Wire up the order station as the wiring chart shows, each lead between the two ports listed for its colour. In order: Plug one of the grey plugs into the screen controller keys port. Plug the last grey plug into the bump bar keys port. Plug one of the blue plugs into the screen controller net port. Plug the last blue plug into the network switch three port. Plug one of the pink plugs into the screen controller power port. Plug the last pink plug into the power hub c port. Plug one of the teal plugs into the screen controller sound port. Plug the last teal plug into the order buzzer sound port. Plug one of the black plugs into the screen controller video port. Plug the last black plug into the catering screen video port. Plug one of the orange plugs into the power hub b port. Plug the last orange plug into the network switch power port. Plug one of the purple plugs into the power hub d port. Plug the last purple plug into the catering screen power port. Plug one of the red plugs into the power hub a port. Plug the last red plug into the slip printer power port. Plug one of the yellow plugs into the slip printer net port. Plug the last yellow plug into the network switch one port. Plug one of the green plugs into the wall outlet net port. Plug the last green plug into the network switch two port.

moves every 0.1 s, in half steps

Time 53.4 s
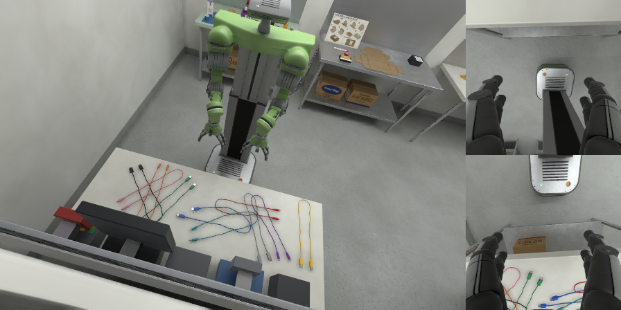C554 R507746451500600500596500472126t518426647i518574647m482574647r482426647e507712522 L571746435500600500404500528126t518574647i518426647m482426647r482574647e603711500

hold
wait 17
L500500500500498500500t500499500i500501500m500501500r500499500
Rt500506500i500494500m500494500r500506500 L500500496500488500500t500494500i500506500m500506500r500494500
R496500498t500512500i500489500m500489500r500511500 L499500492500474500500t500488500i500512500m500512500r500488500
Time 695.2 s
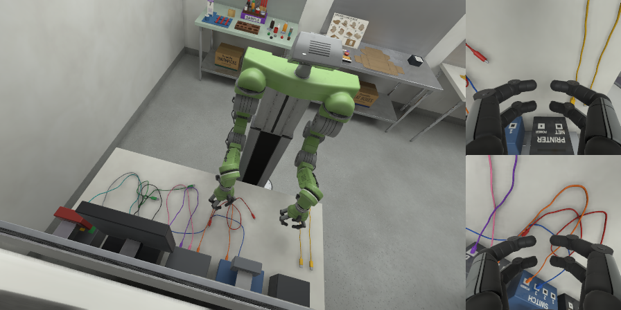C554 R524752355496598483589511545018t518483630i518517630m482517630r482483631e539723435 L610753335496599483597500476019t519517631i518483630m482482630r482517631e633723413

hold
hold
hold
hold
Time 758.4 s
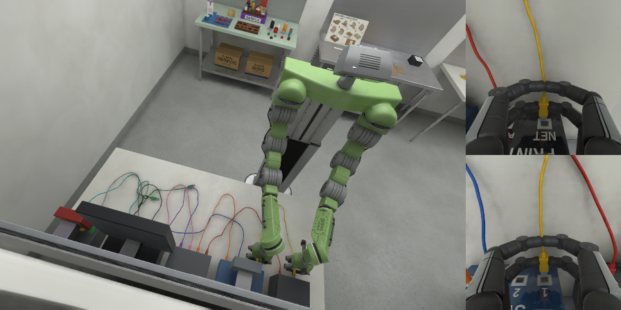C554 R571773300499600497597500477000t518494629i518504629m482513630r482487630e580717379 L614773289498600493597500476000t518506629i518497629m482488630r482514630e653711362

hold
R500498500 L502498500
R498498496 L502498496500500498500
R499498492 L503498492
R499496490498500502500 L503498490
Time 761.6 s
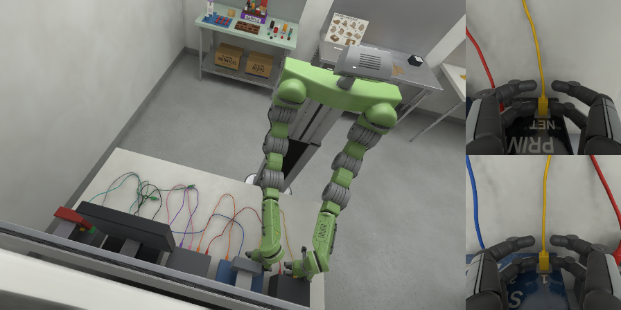C554 R569773292498600496597501477023t518480631i518519630m482519631r482481630e579711372 L614773282499600493597499477022t518519631i518481631m482482630r482518631e650705355

Ri500500501 Li500499500r500501500
R503492506i500498500m500499500r500501500 L501492508i500502500m500501500r500499500
R503486508 L503486508t500499500
R505478513e500498498 L505476513e502492504
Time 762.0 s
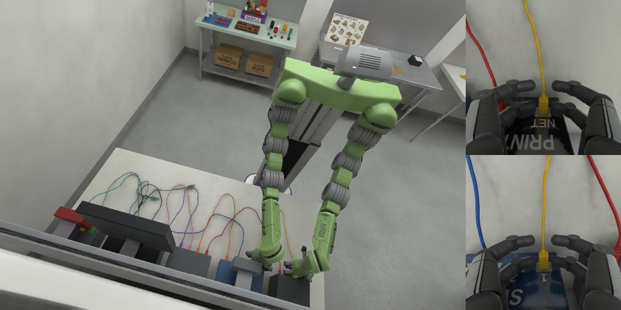C554 R569771293498600496597501477022t519481631i518519631m482519631r482481631e579711373 L614772282499600493597499476022t518519631i518481631m482481631r482519631e650705356

R506468519 L508466519
R510460539 L524462537
R516456572 L553464562498500500500
R522456595502498500500 L577464583494500501500
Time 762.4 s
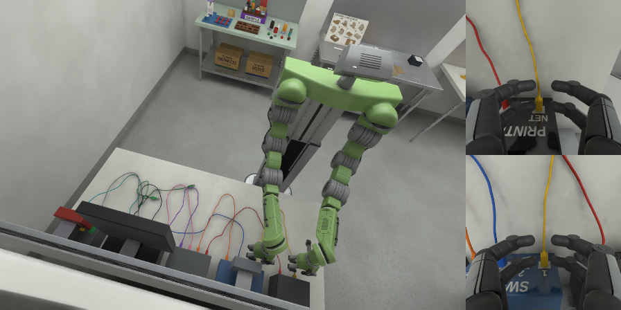C554 R571764301498600496597501477022t519481631i518519631m482519631r482482631e581717380 L619765289499600492597499476021t518518631i518482631m482481631r482519631e655710364

R519460605502492500500 L588466592494500501500
R511468596504474502500 L592470593496500502500
R500480570505446507500 L590472593496500502500
R492486549505424509500 L587474588496500500500
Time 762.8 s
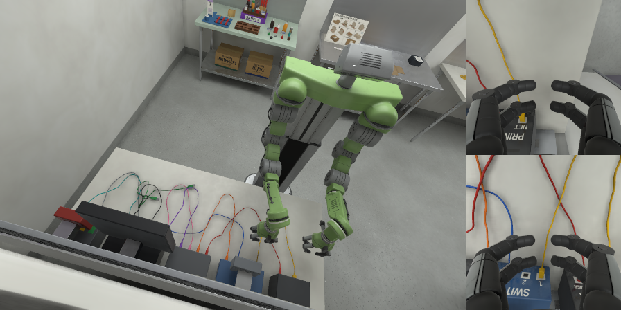C554 R573757320497600495600503497022t519481631i518519631m482519631r482482631e583721394 L637757309496599486597500476021t518518631i518482631m482481631r482519631e669719385

R489490545505416509500 L583476584496500500500
R487490547503414510500 L572478572498500500500
R485488547499414510500 L552484554498500500500
R485488547499416510500 L530490534
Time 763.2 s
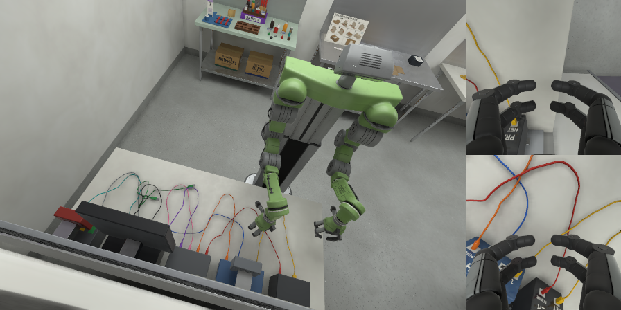C554 R570755329493600493583510555022t519481631i518519631m482519631r482482631e583720405 L652753323495598483597500476021t518518631i518482631m482481631r482519631e678721401

R485490547497416508500 L514496516
R483492544497418508500
R483490542495422508500
R488490537495432506500
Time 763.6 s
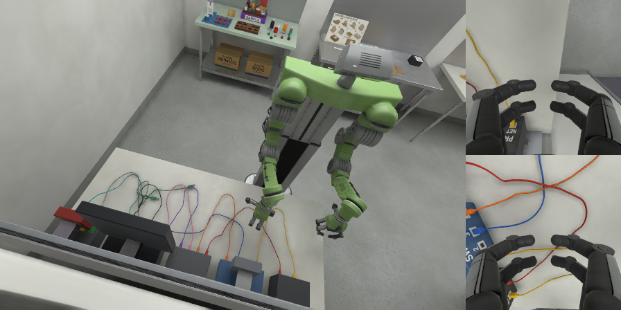C554 R567753338494599486537515592022t519481631i518519631m482519631r482482631e583721417 L653753325496599483597500476021t518518631i518482631m482481631r482519631e679721403

R491494527496452504500
R496496518498472502500
hold
L500500500
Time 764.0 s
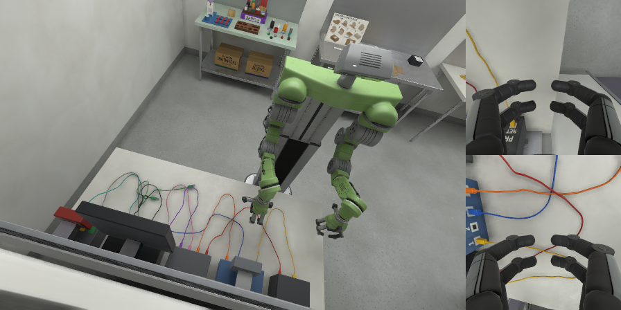C554 R566752342496598483513518598022t519481631i518519631m482519631r482482631e583721422 L654752325496599483597500476021t518518631i518482631m482481631r482519631e678721403

hold
R500498502500500500500
R500498502
hold
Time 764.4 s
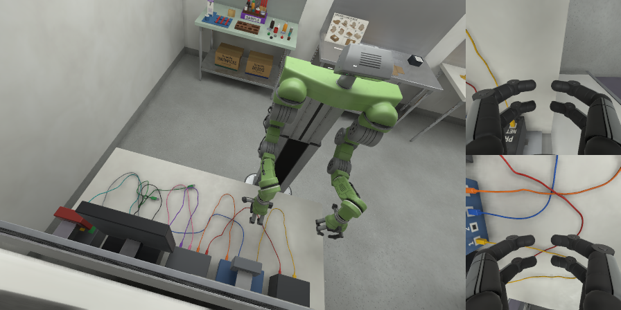C554 R565752342496598483513518598022t519481631i518519631m482519631r482482631e583721422 L653753325496599483597500476021t518518631i518482631m482481631r482519631e678721403

Lt500502502i500498502m500499502r500502502
Lt500512510i500488510m500489510r500512510
Lt500526516i500468517m500469517r500532517
Lt500545514i500453514m500453514r500547514
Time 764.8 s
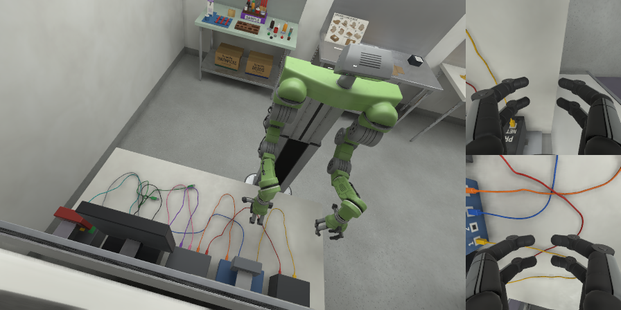C554 R566752341496598483513518598022t519481631i518519631m482519631r482482631e583721422 L653753325496599483597500476059t519537644i518462645m482462645r482539645e678721403

Lt500542506i500457506m500457506r500542506
Lt500529500i500473499m500473499r500527499
Lr500511498
hold
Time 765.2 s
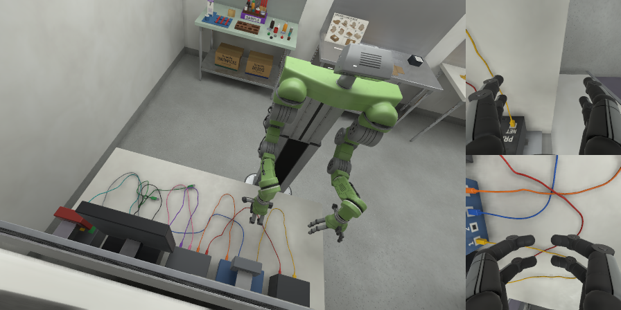C554 R566752342496598483513518598022t519481631i518519631m482519631r482482631e583721422 L653753325496599483597500476126t519573647i518427647m482427647r482573647e678721403

hold
B500498500
B500490500
B500478500
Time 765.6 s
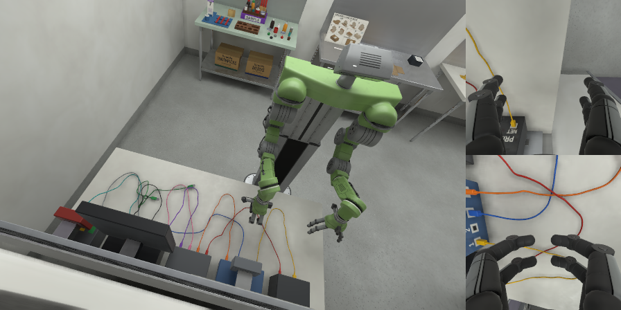C554 R564752342495598483513518598022t519481631i518519631m482519631r482482631e582721422 L652753325495599483597500476126t519574647i518426647m482427647r482574647e677721403

B500465500
B500455500
B500446500
B500441500
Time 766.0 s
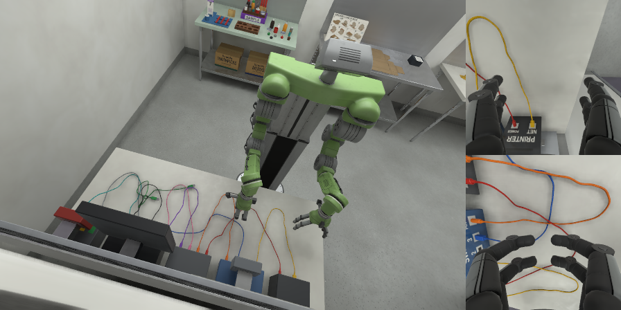C554 R544752347496598483513518598022t519481631i518519631m482519631r482482631e565721426 L632752330496599483597500476126t519574647i518426647m482427647r482574647e660721408

B500440501
B500441501
B499445500
B499452500
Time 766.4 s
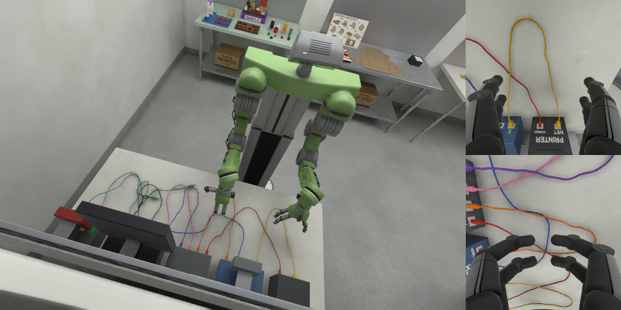C554 R520752353496598483513518598022t519481631i518519631m482519631r482482631e540721432 L608753336496599483597500476126t519574647i518426647m482427647r482574647e636721414

B500461500
B500472500
B500484500
hold
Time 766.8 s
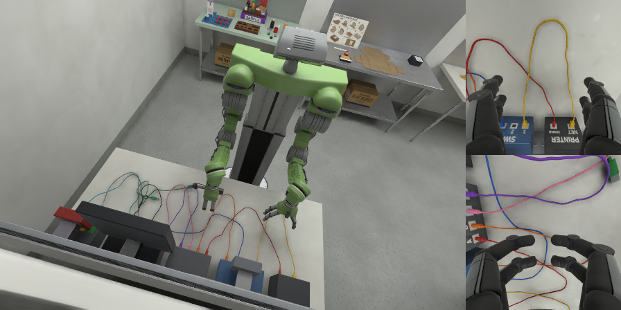C554 R509752355496598483513518598022t519481631i518519631m482519631r482482631e528721435 L597752339497599483597499476126t519574647i518426647m482427647r482574647e623721417

hold
hold
hold
hold
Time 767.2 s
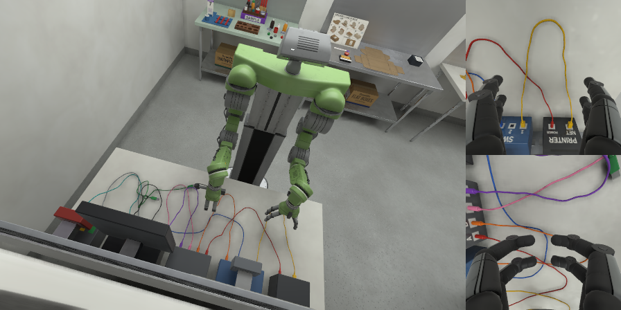C554 R511752355496598483513518598022t519481631i518519631m482519631r482482631e528721435 L599753339496599483597500476126t519574647i518426647m482427647r482574647e623721417

hold
hold
hold
hold
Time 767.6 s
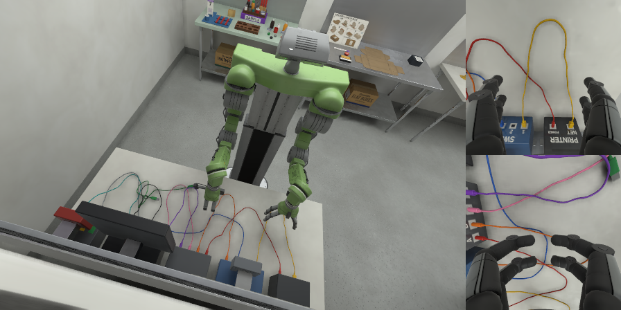C554 R510752355496598483513518598022t519481631i518519631m482519631r482482631e528721435 L598753339496599483597500476126t519574647i518426647m482427647r482574647e623721417

R487502505t500499500i500502500m500502500r500498500 L504498500500498500500t500495500i500505500m500505500r500495500
R465506508502500498500 L504498498500494500500t500490500i500510500m500510500r500490500
R434510515504502496500m500501500 L505496492502488500500t500489500i500512500m500511500r500489500
R409514520504502496500 L510494487502482500500t500491499i500511499m500511499r500490499
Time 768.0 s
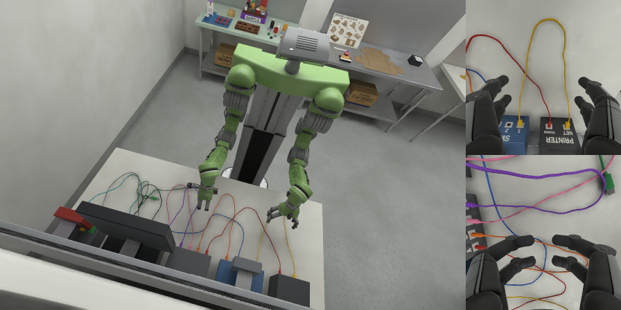C554 R501754357498599485514515598024t519480631i518520631m482520631r482480631e526720435 L599752337497599484598500482110t519563647i518437647m482437647r482563647e623721416

R391518524506502497500 L514494481504474498500t500493499i500511499m500511499r500490499
R384520525506504497500 L519494478504468498500t500494500i500511500m500511500r500489500
R382520525506504497500 L521492474504466500500t500494500i500512500m500512500r500488500
R382520525506502499500 L521490472504464500500t500494500i500513500m500513500r500487500
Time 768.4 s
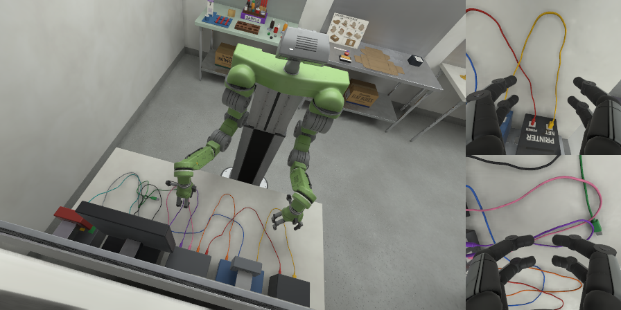C554 R476758362501599490516510598024t519480631i518521631m482520631r482480631e517719431 L603751332500599487600500506088t519555647i518451647m482451647r482550647e622719410

R382520525506502499500 L523490472506460501500t500493500i500512500m500512500r500488500
R382520525506504497500 L523490472506460501500t500492500i500512500m500512500r500488500e498482462
R381520525506504497500e462490484 L523490472504460500500t500491500i500512500m500512500r500488500e500476466
R382520525506502499500 L523490472504462500500t500491500i500512500m500512500r500488500e500478466
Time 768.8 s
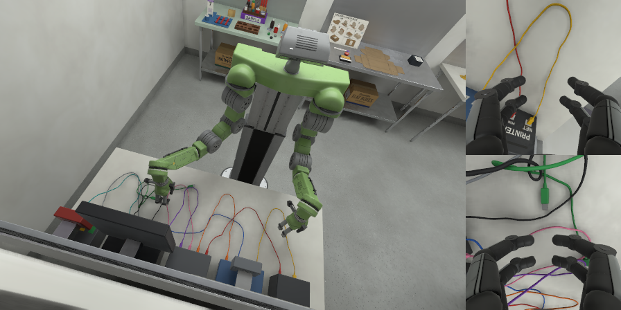C554 R451763367504600494519505598024t519480631i518521631m482520631r482480631e504715425 L608749326503600492594500534064t519545647i518465646m482465647r482535647e622715402

R382520525508502497500 L523490474504464502500t500491500i500512500m500512500r500488500e502480466
R389520522506502497500 L521492476504468502500t500489500i500511500m500510500r500489500e504480468
R420532517504502500500 L516492480502474502500t500488500i500505500m500505500r500495500e503480476
R456542511e479500494 L516494486502478502500t500488500i500504500m500504500r500496500e502490480
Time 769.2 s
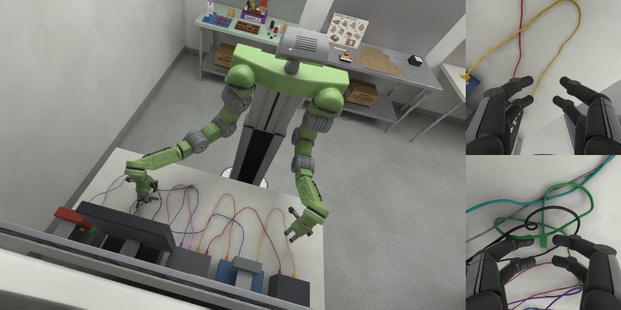C554 R431770371507600499520500598025t519480631i518521631m482520631r482480631e488710420 L612748321503600495584500554040t519532647i518476647m482476647r482525647e622711396

R485538504e489508495 L511494491500484502500i500501500m500501500r500499500e502492486
R500524500e496510496 L508496497500492500500t500490497i500517495m500517495r500482495
R502510500e500508498 Lt500498500i500501500m500501500r500499500
Re500502498 L504498500500498500500t500495499i500506499m500506499r500494499
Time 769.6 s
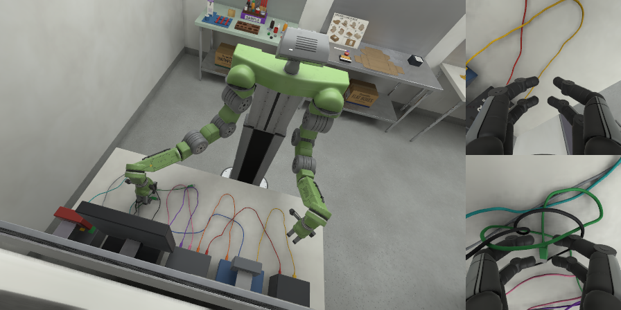C554 R430774371506600499520500598025t519480631i518521631m482520631r482480631e487711420 L613747320503600496581500559024t519523646i518484645m482483645r482517645e622709395

R502498500500500500500 Lt500500501i500493502m500493502r500507502
Li500495501r500505501
hold
R504500502
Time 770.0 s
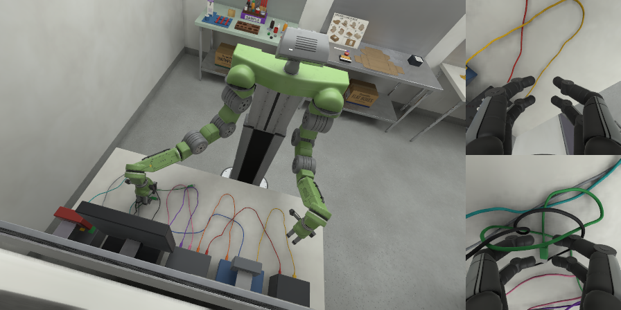C554 R430774371506600499520500598025t519480631i518521631m482520631r482480631e487711420 L613747320503600496580500560028t519522646i518478646m482479646r482522646e622709395

R502504502500500504500
R502510502501500508500
R502518500503500512500
R504524500502498514500
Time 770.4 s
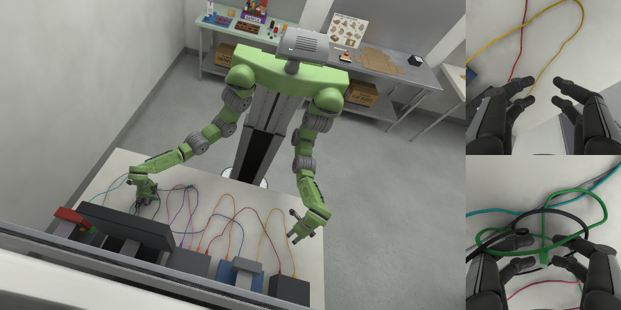C554 R430778371500600500520500598025t519480631i518521631m482520631r482480631e489714420 L613747320503600496580500560028t519522646i518478646m482478646r482522646e622709395

R502522502503498512500
R502516502503500510500
R502508502
hold
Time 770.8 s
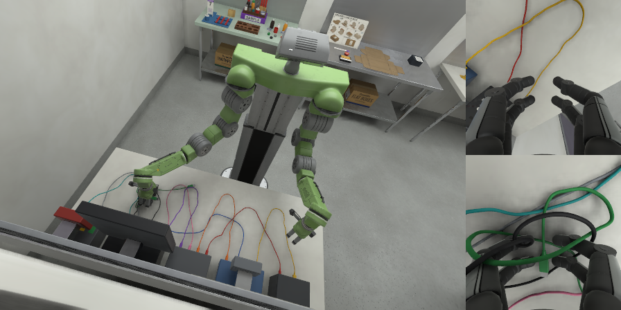C554 R429781371494600501519500598025t519480631i518521631m482520631r482480631e492717421 L613747320503600496580500560029t519522646i518478646m482478646r482522646e622709395

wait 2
Rt499499500
Rt500506500i500495500m500495500r500505500
hold
Rt500505500i500495500m500495500r500505500
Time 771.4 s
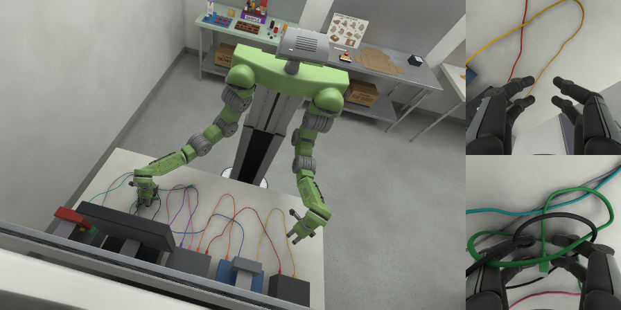C554 R429781371494600501519500598017t519484631i518518631m482517631r482483631e492717421 L613747320503600496580500560029t519522646i518478646m482478646r482522646e622709395

Rt500503500i500494500m500495500r500505500
Ri500494500m500495500r500505500
Rt500502500i500494500m500497500r500502500
Rt500503500i500494500m500500499r500499500
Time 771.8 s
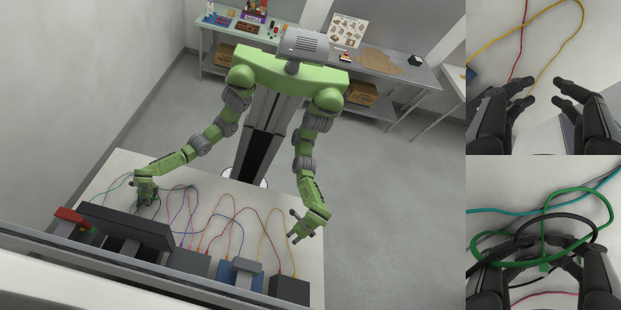C554 R429781371494600501519500598009t519487631i518511631m482514632r482486631e492717421 L613747320503600496580500560029t519522646i518478646m482478646r482522646e622709395

Rt500504500i500494500
Rt500504500i500494500
Rt500504499i500494499
Rt500504500i500494499
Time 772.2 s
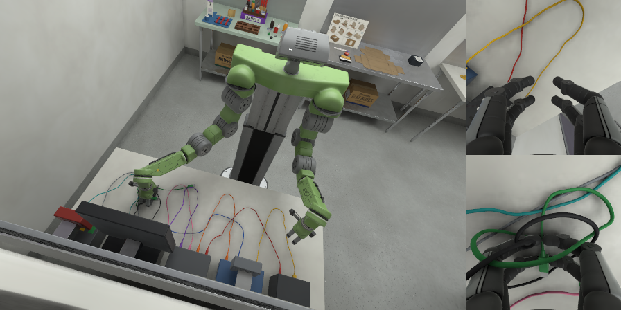C554 R429781371494600501519500598000t519490631i518506632m482515631r482485631e492717421 L613747320503600496580500560029t519522646i518478646m482478646r482522646e622709395

Ri500494499
Rt500504496i500492494m500493496r500508496
Rt500514489i500478482m500479487r500522486
Rt500522480i500468468m500469475r500532474
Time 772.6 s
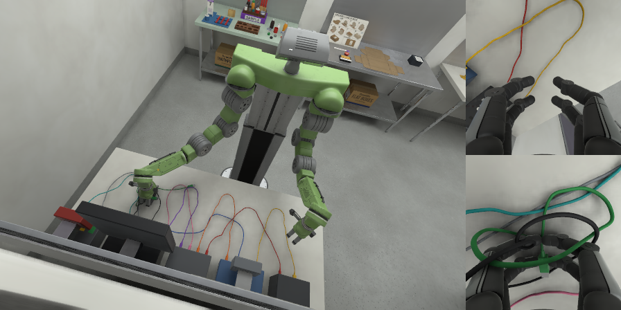C554 R430781371494600501519500598000t519491631i518505631m482513630r482487630e492717421 L613747320503600496580500560029t519522646i518478646m482478646r482522646e622709395

Rt500524479i500467465m500467472r500533472
Rt500523480i500467466m500468473
Rt499522482i500468468m500469474r500532473
hold
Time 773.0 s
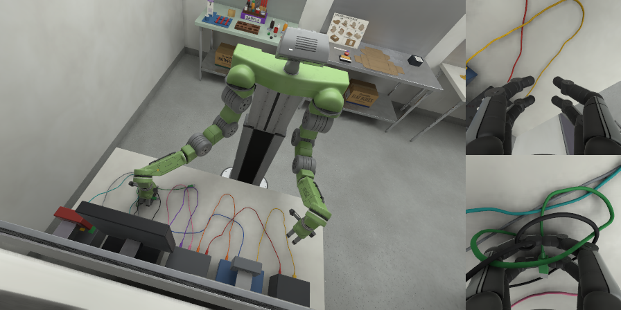C554 R429781371494600501519500598000t519493629i518504630m482512629r482487629e492717421 L613747320503600496580500560029t519522646i518478646m482478646r482522646e622709395

hold
R502494500
R502488500
R506478501
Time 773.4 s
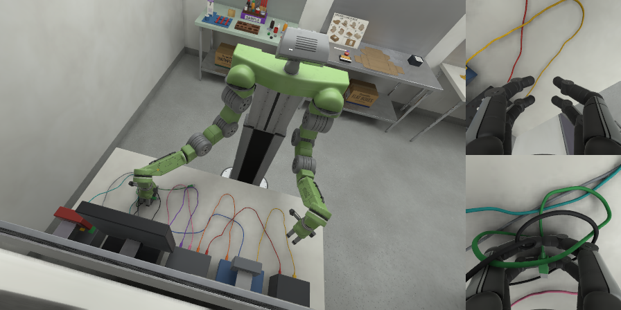C554 R429780371494600501520500598000t518493629i518504630m482512628r482487629e492717421 L613747320503600496580500560029t519522646i518478646m482478646r482522646e622709395

R514464500498500498500
R528454497498500496500
R545452493499502494500
R555450490499502492500
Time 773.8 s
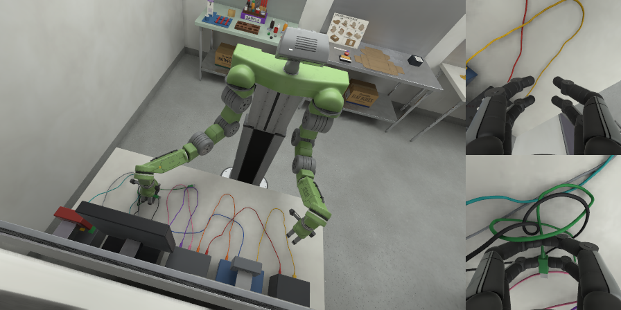C554 R435772370496600500520501598000t518493629i518504630m482512628r482487629e495715422 L613747320503600496580500560029t519522646i518478646m482478646r482522646e622709395

R557448490499502488500
R553442492498504484500
R551436492496506477500
R549432493495506475500
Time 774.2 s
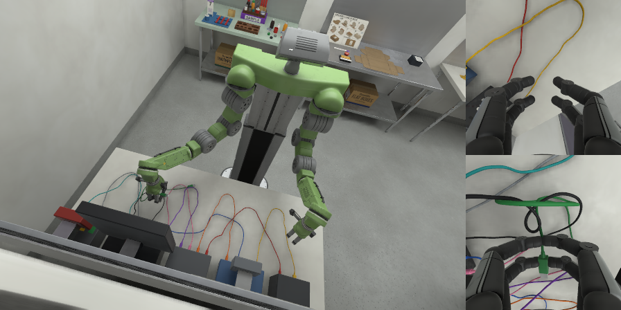C554 R446760368507600498523500597000t518493629i518504630m482512628r482487629e497710422 L613747320503600496580500560029t519522646i518478646m482478646r482522646e622709395

R547430495493506473500
R547430495493508473500
R545428495493508473500
R545430495493508473500
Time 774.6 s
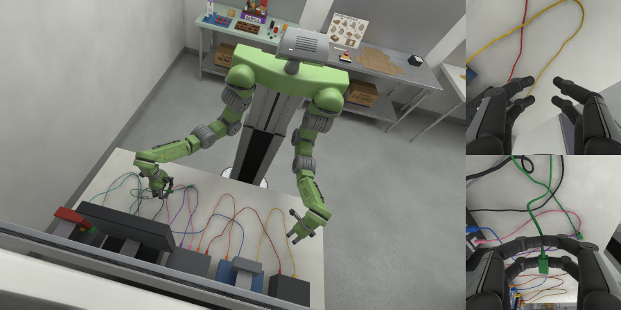C554 R456745366524597492528501596000t518493629i518504630m482512628r482487629e497701423 L613747320503600496580500560029t519522646i518478646m482478646r482522646e622709395

R545432495493506473500
R537444496494506477500
R526460499496504485500
R516478500497502492500
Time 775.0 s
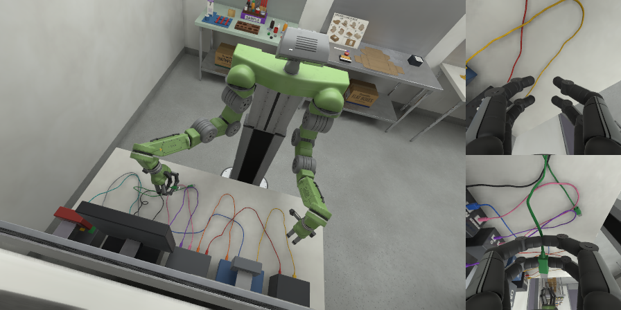C554 R464734365538592487532501595000t518493629i518504630m482512628r482487629e497692424 L613747320503600496580500560029t519522646i518478646m482478646r482522646e622709395

R508490501
R502496502500500498500
R502498502
hold
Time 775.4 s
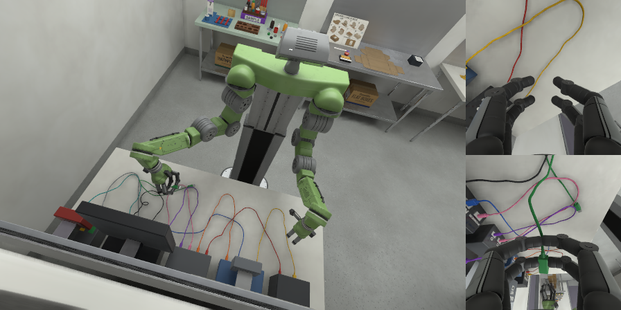C554 R465733365540591486532500595000t518493629i518504630m482512628r482487629e497690424 L613747320503600496580500560029t519522646i518478646m482478646r482522646e622709395

hold
hold
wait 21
R498494504500512500500
R493488505500528500500
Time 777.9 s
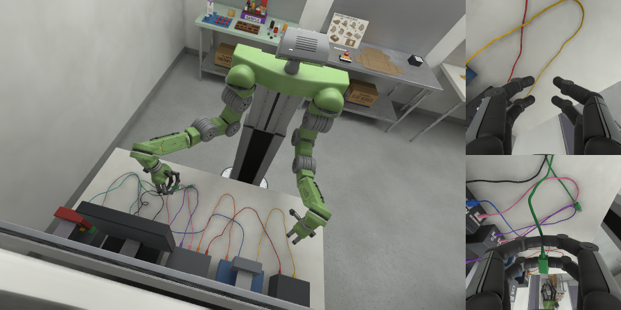C554 R465732365539591485535500594000t518493629i518504630m482512628r482487629e497691424 L613747320503600496580500560029t519522646i518478646m482478646r482522646e622709395

R485480510500550500500
R480474514500570500500
R478468516500584500500
R476468515500588500500
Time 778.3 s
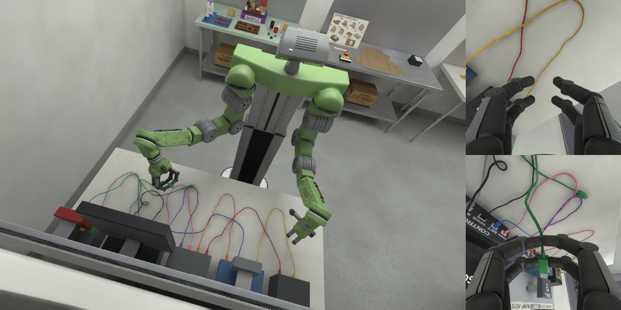C554 R460728367528591469574500567000t518493629i518504630m482512628r482487629e499700430 L613747320503600496580500560029t519522646i518478646m482478646r482522646e622709395

R476466513500590500500e512548517 Le500498498
R477466511500590500500
R479464510500588500500
R479460510496588500500e518514502
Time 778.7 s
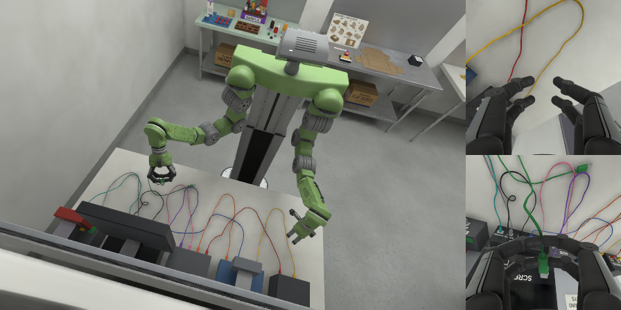C554 R454721369503591458600501509000t518493629i518504630m482512628r482487629e502709432 L613747320503600496580500560029t519522646i518478646m482478646r482522646e622709395

R472442513484584502500
R466420516471578507500
R464402518462572514500
R464394514459568522500
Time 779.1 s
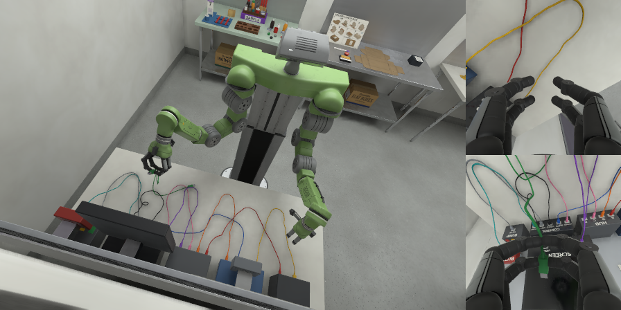C554 R446705371472581449588501453000t518493629i518504630m482512628r482487629e503714433 L613747320503600496580500559029t519522646i518478646m482478646r482522646e622709395

R464390512460568530500e510510481
R467390510464568534500
R471386509470568539500
R475386507473564541500
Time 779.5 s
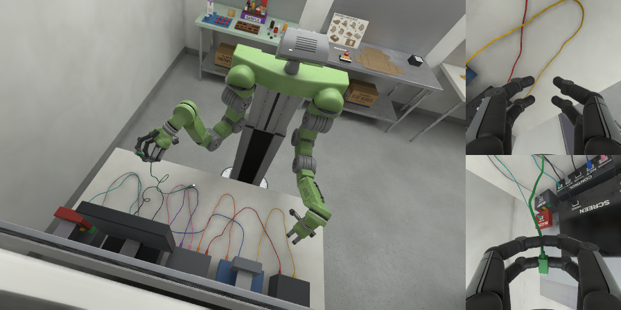C554 R438681373430556455555501416000t518493629i518504630m482512628r482487629e505715427 L613747320503600496580500560029t519522646i518478646m482478646r482522646e622709395

R481396506482546534500
R487406505489528525500
R491414505492516517500
R496416504494510515500
